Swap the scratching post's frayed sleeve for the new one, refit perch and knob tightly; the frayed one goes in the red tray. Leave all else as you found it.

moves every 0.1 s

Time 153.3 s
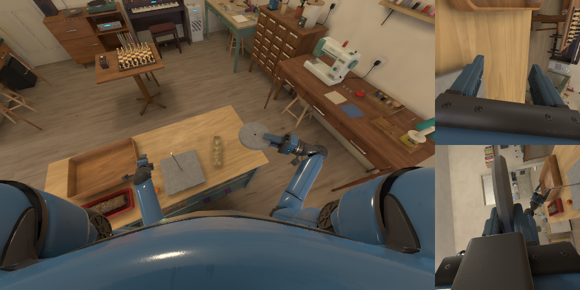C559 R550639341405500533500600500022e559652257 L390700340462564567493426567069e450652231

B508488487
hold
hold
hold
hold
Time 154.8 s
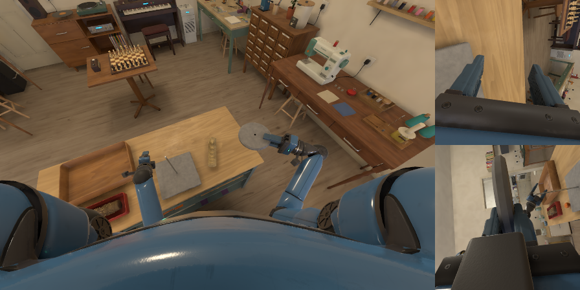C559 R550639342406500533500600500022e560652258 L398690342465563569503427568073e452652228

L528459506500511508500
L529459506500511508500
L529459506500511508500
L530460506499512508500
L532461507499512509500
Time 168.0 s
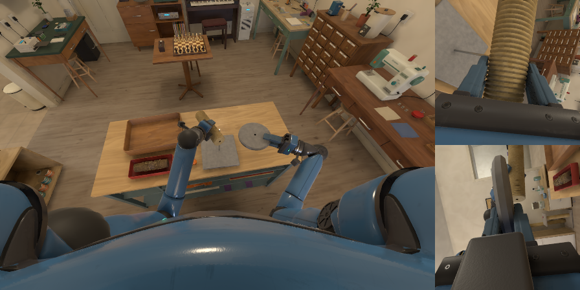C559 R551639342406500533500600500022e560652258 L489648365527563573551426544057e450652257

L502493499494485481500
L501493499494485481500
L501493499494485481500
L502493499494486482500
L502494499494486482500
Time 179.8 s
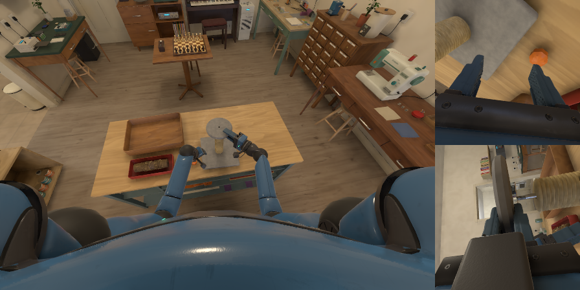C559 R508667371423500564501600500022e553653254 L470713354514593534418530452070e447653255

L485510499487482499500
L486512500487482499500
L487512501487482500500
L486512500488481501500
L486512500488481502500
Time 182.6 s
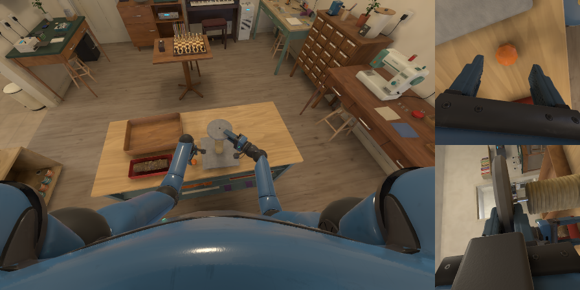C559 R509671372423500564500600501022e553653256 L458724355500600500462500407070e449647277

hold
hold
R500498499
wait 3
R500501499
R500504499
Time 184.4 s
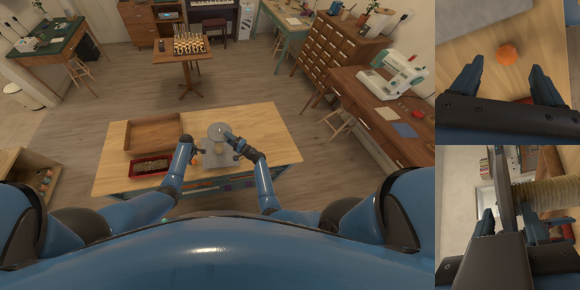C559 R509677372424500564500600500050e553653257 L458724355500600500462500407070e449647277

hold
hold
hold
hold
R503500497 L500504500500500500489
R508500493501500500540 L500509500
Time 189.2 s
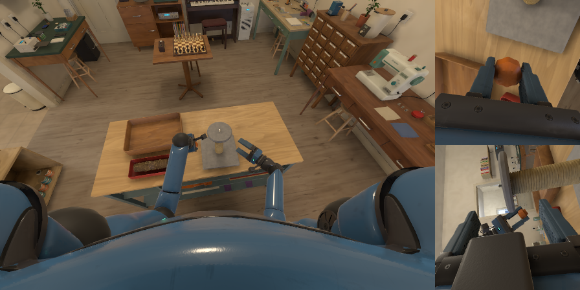C559 R528677356424500565500600500094e552653245 L466686362510589545520542412038e447652259

L510457506498485492500
L513462507495485493500
L517468507492485494500
L520475509490486496500
L523483510489487497500
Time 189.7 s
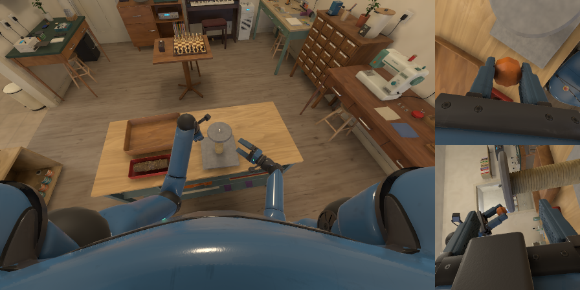C559 R528677356424500565500600500094e552653244 L475668366509593535549527417038e452648273

L526489511488487498500
L528493511487488499500
L529496511487488499500
L528498512487488500500
L527499511488489501500
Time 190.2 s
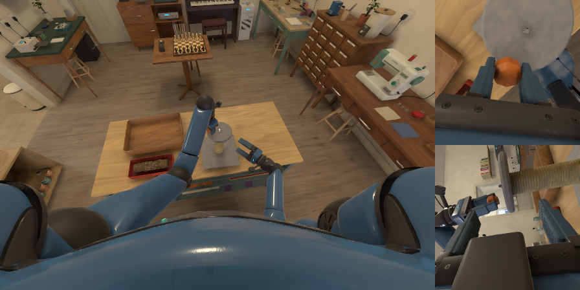C559 R528677356424500565500600500094e552653244 L491666373504599512568507427038e462637293

L526500510490491501500
L523502510493492501500
L520503509495493501500
L515502506496495501500
L509501503498497501500
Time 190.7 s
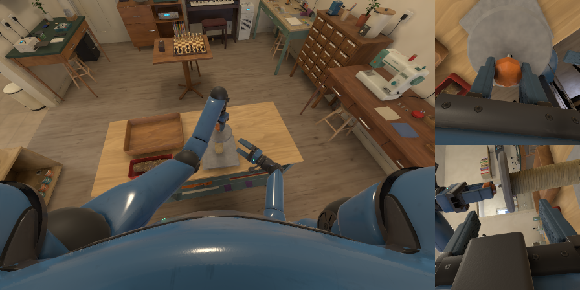C559 R528677356424500565500600500094e552653244 L501667377500600500577500436038e470625305

L504500501
hold
hold
hold
L500500500
L500501501
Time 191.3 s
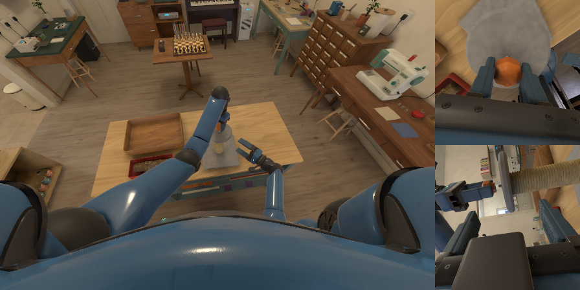C559 R528677356424500565500600500094e552653244 L502667377500600501577500437038e471625305

L500502501
L500503500
L500503500
L500504500
L500504500
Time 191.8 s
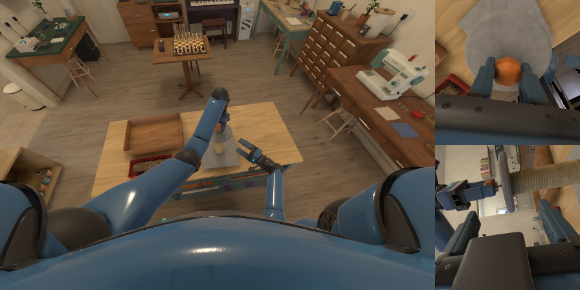C559 R528677356424500565500600500094e552653244 L502669378500600501577500437038e471625305

L500505499
L500504499
L500504500
L500504500
L500504500
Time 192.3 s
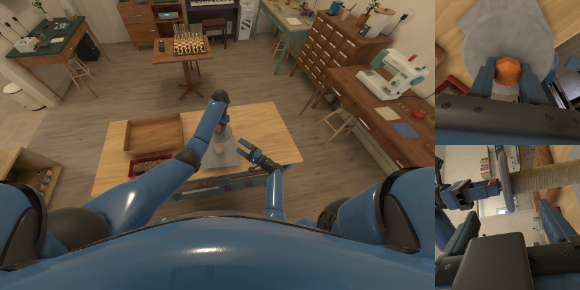C559 R528677356424500565500600500094e552653244 L502672378500600500577500437038e471625305

L500504499
hold
L500503499
hold
L500500500
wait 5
L500500499500523500500
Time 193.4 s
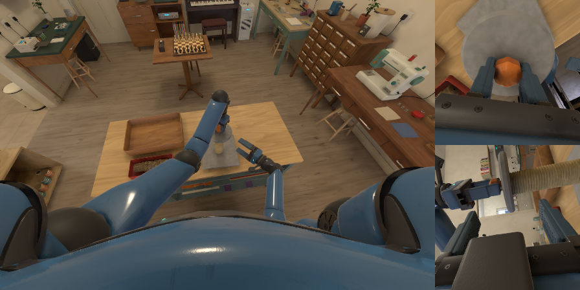C559 R528677356424500565500600500094e552653244 L502672378500600501577500437038e471625305

L500500499500545500500
L500500499499552500500
L499500499500553500500
L499501499500553500500
L499501499500553500500
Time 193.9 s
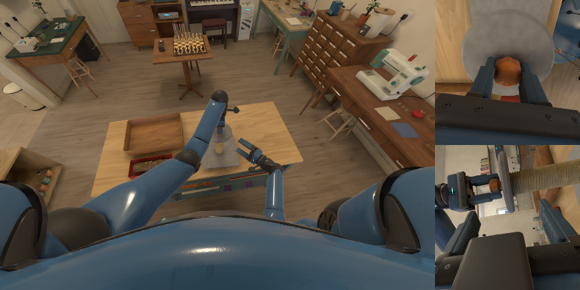C559 R528677356424500565500600500094e552653244 L502672378500600500493500400038e471625305

L499501499500553500500
L499501499500553501500
L499501499500553501500
L499501499500553500500
L499501500500553500500
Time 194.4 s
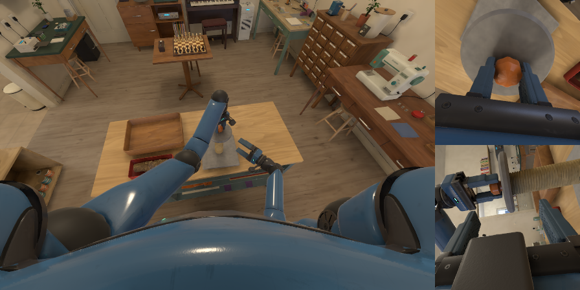C559 R528677356424500565500600500094e552653244 L502672378500600500411500453038e471625305

L499501500500553500500
L499501500500553500500
L499501500500553500500
L499501500500554500500
L499501500500554500500
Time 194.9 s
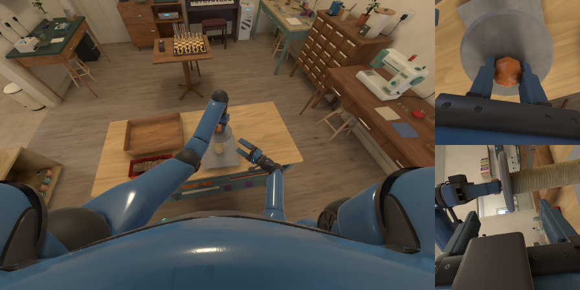C559 R528677356424500565500600500094e552653244 L502672378500600500414500551038e471625305

L500501500500553500500
L500501500500553500500
L500501500500553500500
L500501500500553500500
L500501500500553500500
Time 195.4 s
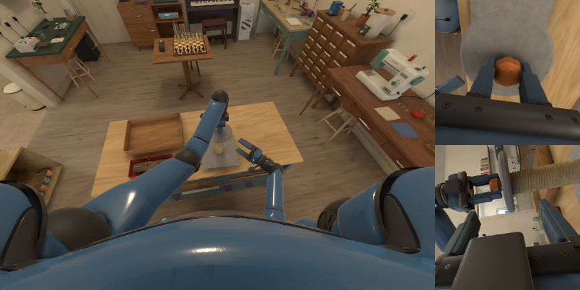C559 R528677356424500565500600500094e552653244 L502672378500600500499500600038e471625305

L500501500500553500500
L500501500500553500500
L500501500500553500500
L500501499500553500500
L500501499500553500500
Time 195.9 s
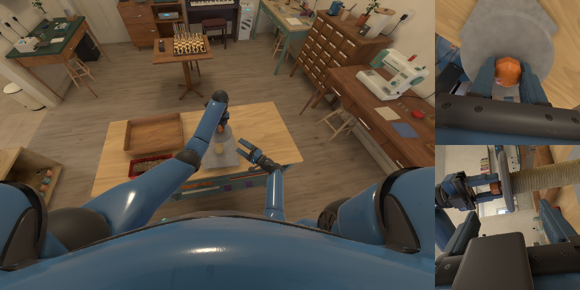C559 R528677356424500565500600500094e552653244 L502673378500600500585500553038e471625305

L500501499500553500500
L500501499500550500500
L500501499500531500500
L500501499500510500500
hold
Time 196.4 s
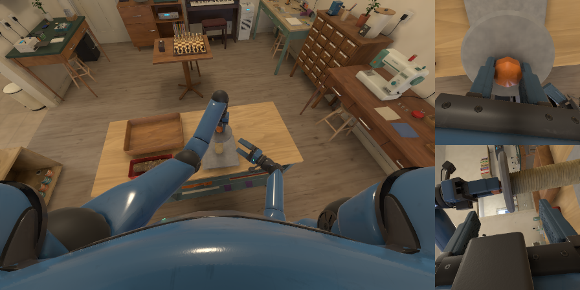C559 R528677356424500565500600500094e552653244 L502673378500600500599500488038e471625305

hold
L500501499500500500512
hold
hold
hold
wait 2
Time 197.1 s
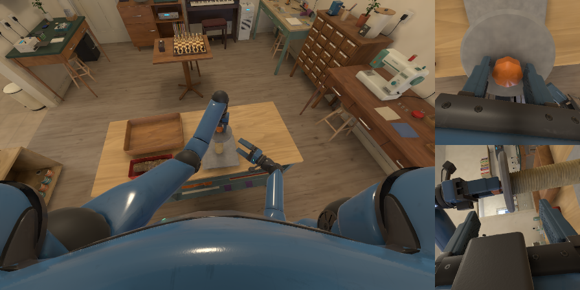C559 R528677356424500565500600500094e552653244 L502673378500600500599500487050e471625305

L500499500500488500500
L500499500500466500500
L500500500500452500500
L500500500500448500500
L500499500500448500500
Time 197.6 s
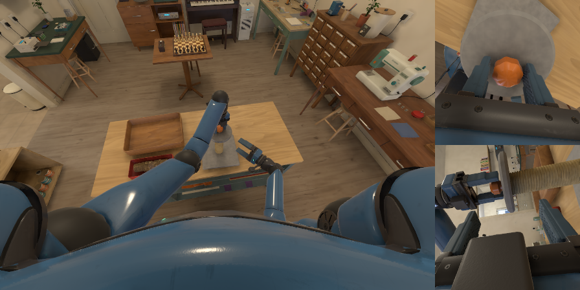C559 R528677356424500565500600500094e552653244 L502673378500600500581500558050e471625305

L500499500500448500500
L500500500500448500500
L500500500500448500500
L499499500500448500500
L499499500500447500500
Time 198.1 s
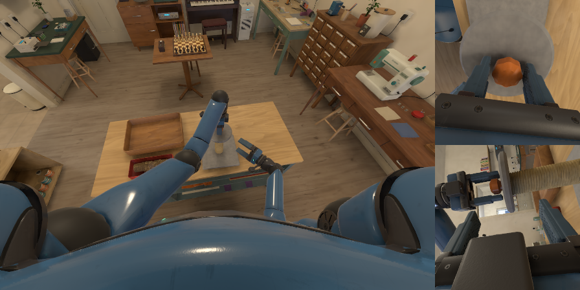C559 R528677356424500565500600500094e552653244 L502673378500600500495500600050e471625305

L500500500500447500500
L500500499500448500500
L500499499500448500500
L500500500500448500500
L500500500500448500500
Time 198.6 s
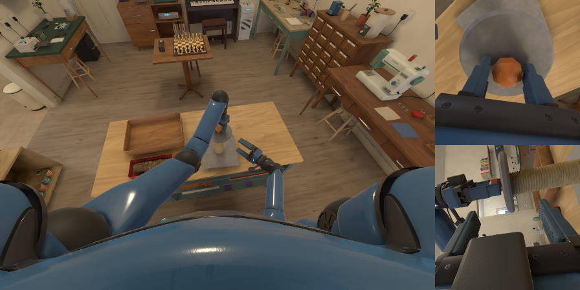C559 R528677356424500565500600500094e552653244 L502673378500600500413500549050e471625305

L500499500500448500500
L500499500500448500500
L500500500500448500500
L500500499500447500500
L500499500500448500500
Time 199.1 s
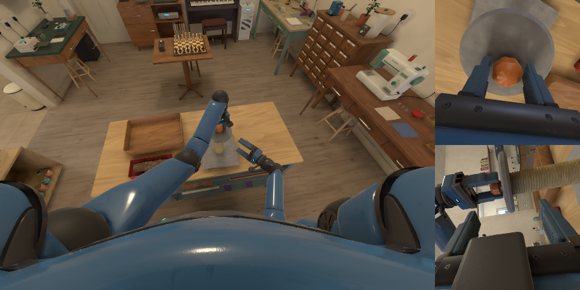C559 R528677356424500565500600500094e552653244 L502673378500600500412500452050e471625305

L500499500500448500500
L500500500500448500500
L500500499500448500500
L500499500500448500500
L500499500501448500500
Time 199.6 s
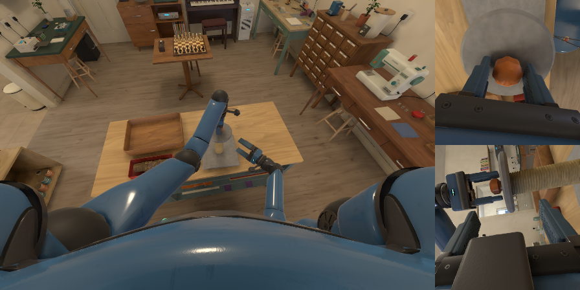C559 R528677356424500565500600500094e552653244 L502672378500600500493500400050e471625305

L500500500501448500500
L500500499500460500500
L500500500500481500500
hold
hold
L500499499500500500460
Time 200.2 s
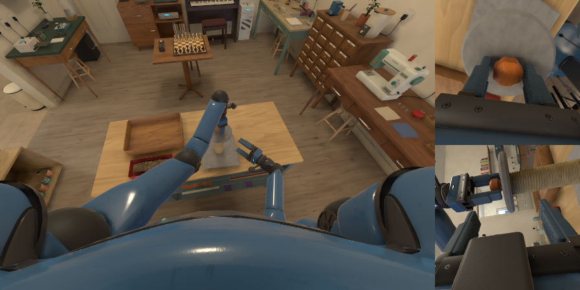C559 R528677356424500565500600500094e552653244 L502673378500600500539500408050e471625305

L500499499500500500460
L500500500500500500460
L500500500500500500460
L500500500500500500490
L500500500500500500490
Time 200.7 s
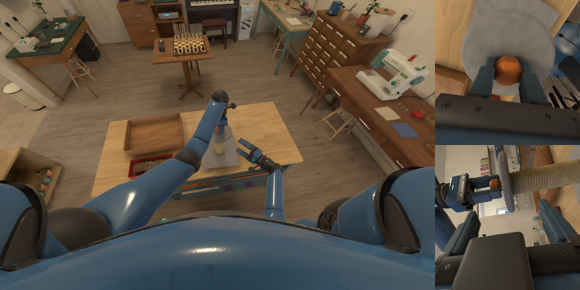C559 R528677356424500565500600500094e552653244 L502673378500600500539500408038e471625305

L500500500500512500490
L500500500500534500500
L500500500500548500500
L500500500500552500500
L500500500500552500500
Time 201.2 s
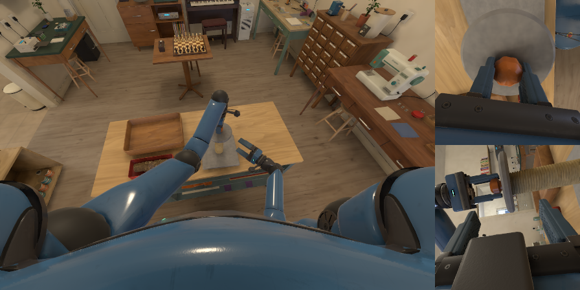C559 R528677356424500565500600500094e552653244 L502673378500600500467500406038e471625305

L500500500500552500500
L500500500500552500500
L500500499500552500500
L500500499500552500500
L500500499500553500500
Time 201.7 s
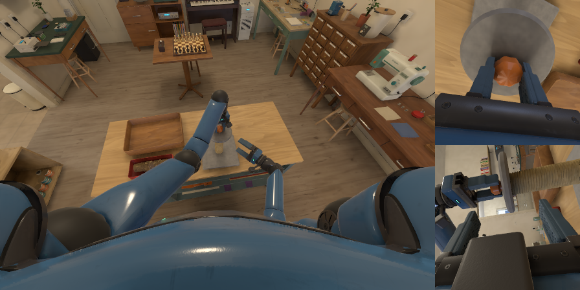C559 R528677356424500565500600500094e552653244 L502673378500600500403500477038e471625305

L500500499500553500500
L500500499500552500500
L500500499500552500500
L500500499500552500500
L500500499500552500500
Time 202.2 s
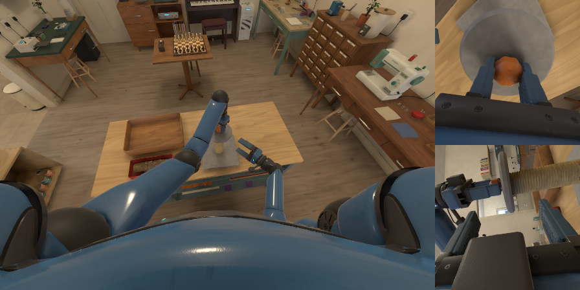C559 R528677356424500565500600500094e552653244 L502673378500600500429500570038e471625305

L499500499500553500500
L499500500500553500500
L499500500500552500500
L499500500500552500500
L499500500500552500500
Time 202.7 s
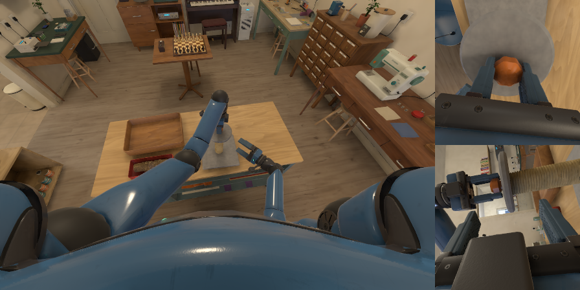C559 R528677356424500565500600500094e552653245 L502673378500600500521500598038e471625305

L500500500500552500500
L500500500500552500500
L500500500500553500500
L499500500500553500500
L499500500500552500500
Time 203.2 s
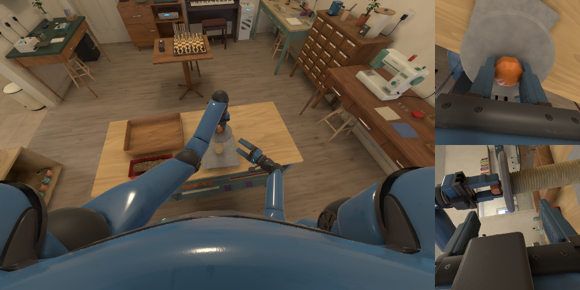C559 R528677356424500565500600500094e552653244 L502673378500600500594500534038e471625305

L500500500500552500500
L500500500500541500500
L500500500500519500500
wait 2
L500500500500500500511
hold
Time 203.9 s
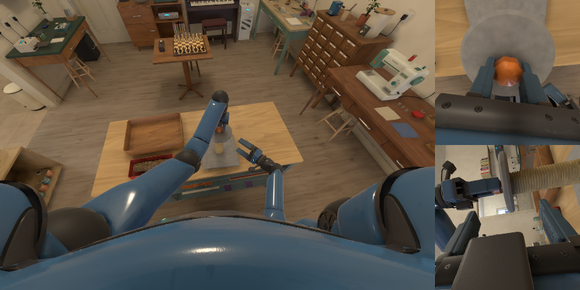C559 R528677356424500565500600500094e552653244 L502673378500600500599500488038e471625305

hold
hold
hold
hold
L500500500500496500500
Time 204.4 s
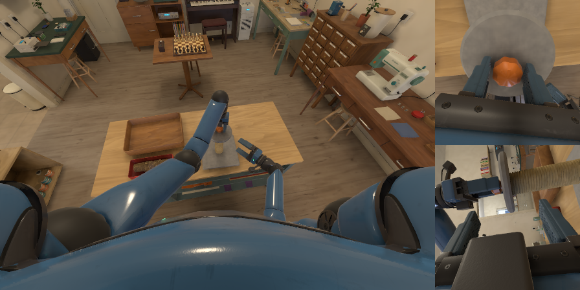C559 R528677356424500565500600500094e552653244 L502673378500600500599500489049e471625305

L500500500500478500500
L500499500500458500500
L500499500500449500500
L500500500500448500500
L500500500500448500500
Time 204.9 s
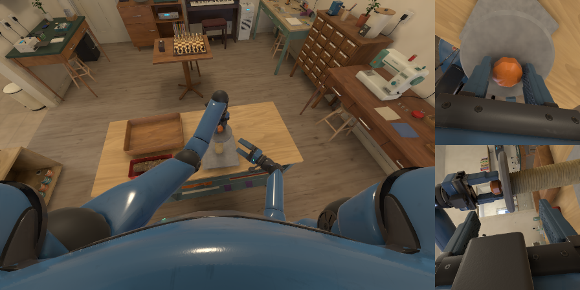C559 R528677356424500565500600500094e552653244 L502673378500600500575500566049e471625305

L500500499500448500500
L500499499500448500500
L500499500500448500500
L500500500500448500500
L499500500500447500500
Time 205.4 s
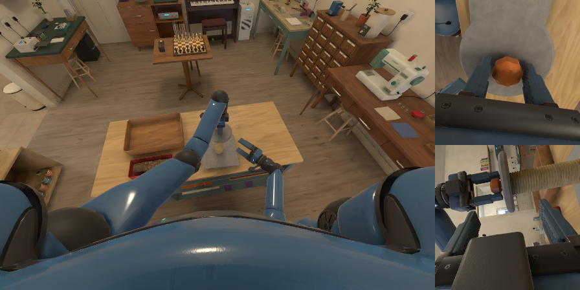C559 R528677356424500565500600500094e552653244 L502673378500600500485500599049e471625305

L499500500500448500500
L500500500500448500500
L500500499500448500500
L500499499500448500500
L500499500500448500500
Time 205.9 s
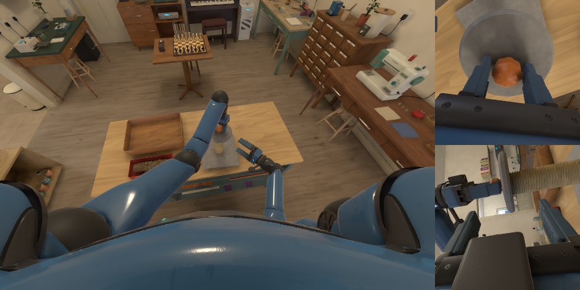C559 R528677356424500565500600500094e552653244 L502673378500600500408500540049e471625305

L500500500500447500500
L500500500500448500500
L500500500500448500500
L500499500500447500500
L500499500500448500500
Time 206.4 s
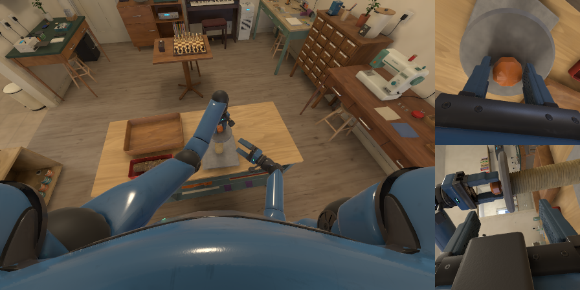C559 R528677356424500565500600500094e552653244 L502673378500600500418500443049e471625305

L500500500500448499500
L500500499500448499500
L500500499500448500500
L500500500500448500500
L500499500500448500500
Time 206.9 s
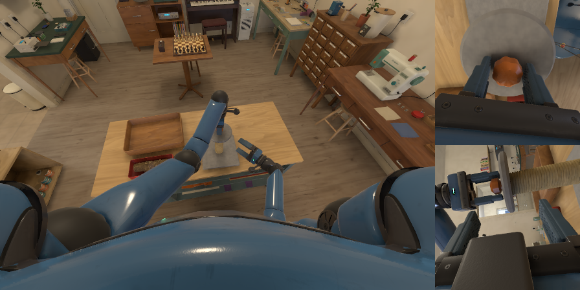C559 R528677356424500565500600500094e552653244 L502673378500600500503500400049e471625305

L500499500500451500500
L500500500500470500500
L500500500500490500500
hold
L500499500500500500460
L500500499500500500460
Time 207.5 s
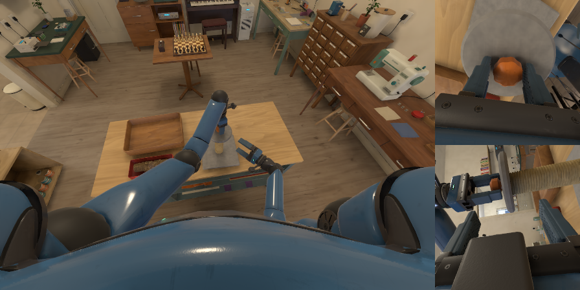C559 R528677356424500565500600500094e552653244 L502673378500600500540500408049e471625305

L500500499500500500460
hold
L500499500500501500461
hold
L500499500500504500500
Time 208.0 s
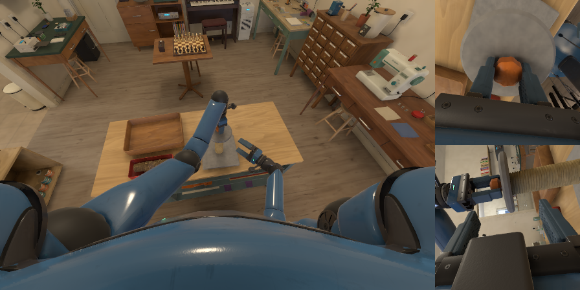C559 R528677356424500565500600500094e552653244 L502673378500600500538500408038e471625305

L500499500500522500500
L500499500500542500500
L500500500500551500500
L500500500500552500500
L500500500500552500500
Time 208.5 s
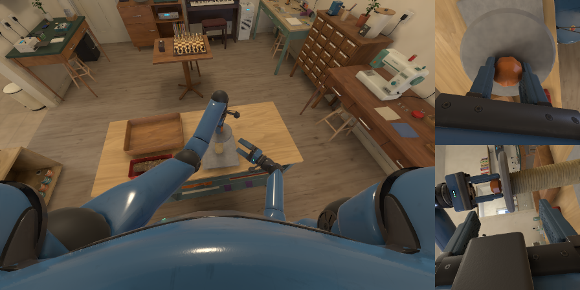C559 R528677356424500565500600500094e552653244 L502673378500600500458500409038e471625305

L500500500500552500500
L500500499500552500500
L500500499500552500500
L500500499500553500500
L500500499500553500500
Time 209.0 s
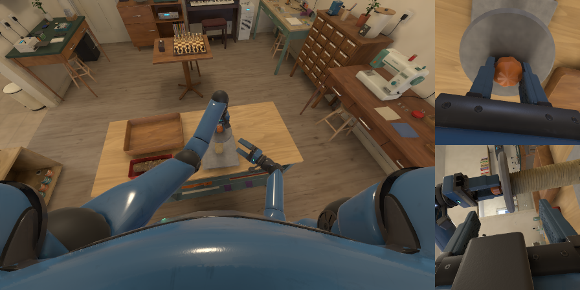C559 R528677356424500565500600500094e552653244 L502673378500600500401500488038e471625305

L500500499500552500500
L500500499500552500500
L500500499500553500500
L500500499500553500500
L499500499500552500500
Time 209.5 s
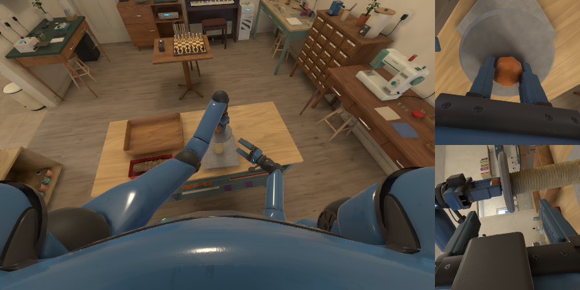C559 R528677356424500565500600500094e552653244 L502673378500600500437500577038e471625305

L499500499500552500500
L499500499500552500500
L499500499500552500500
L499500500500553500500
L499500500499553500500
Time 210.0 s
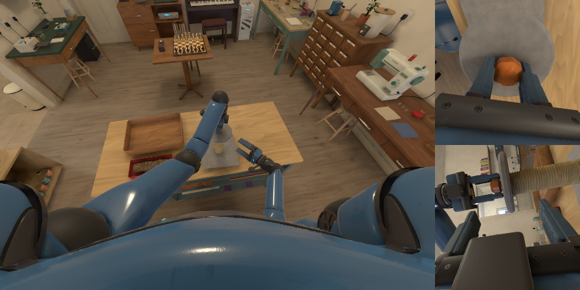C559 R528677356424500565500600500094e552653244 L502673378500600500532500595038e471625305

L499500500499552500500
L499500500500552500500
L499500500500552500500
L499500500500552501500
L499500500500553501500
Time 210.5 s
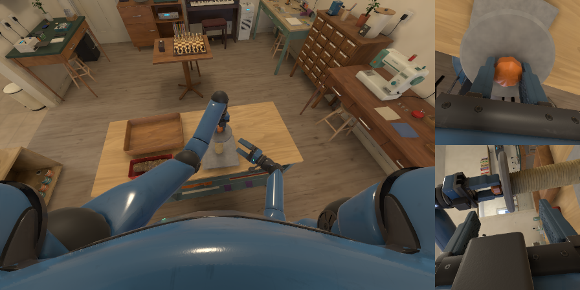C559 R528677356424500565500600500094e552653244 L502673378500600500597499524038e471625305

L500500500500549501500
L500500500500530501500
hold
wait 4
L500500501
hold
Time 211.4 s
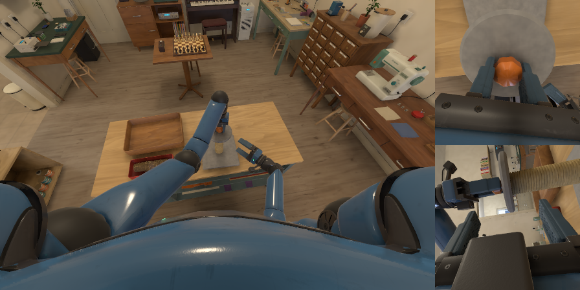C559 R528677356424500565500600500094e552653245 L502673378501600500599499488038e471625305

hold
L500500501500500501511
hold
hold
hold
hold
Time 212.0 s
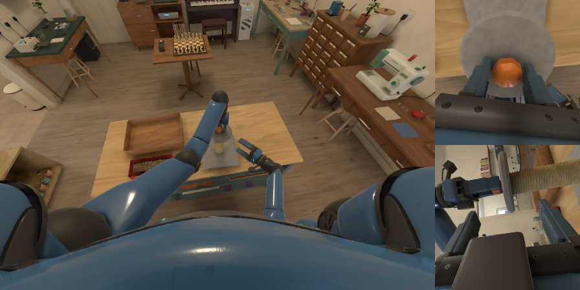C559 R528677356424500565500600500094e552653244 L502673378500600500599500488049e471625305

hold
L500499499500488500500
L500499499500467500500
L500500499500453500500
L500500500500449500500
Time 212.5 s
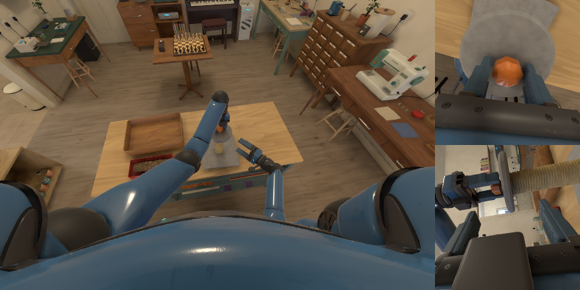C559 R528677356424500565500600500094e552653244 L502673378500600500592500540049e471625305

L500500500500448500500
L500500500500447500500
L500500500500448500500
L500499500500448500500
L500499500500447500500
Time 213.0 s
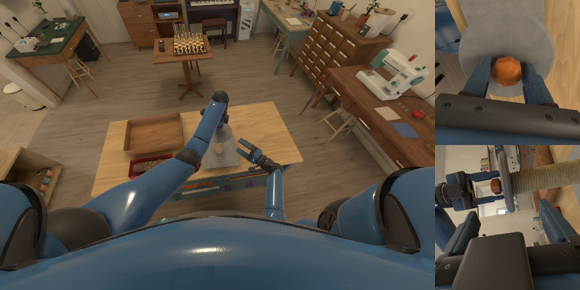C559 R528677356424500565500600500094e552653244 L502673378500600500515500599049e471625305

L500500500500448500500
L500500500500448500500
L500499499500448500500
L500499499500448500500
L500500500500448500500
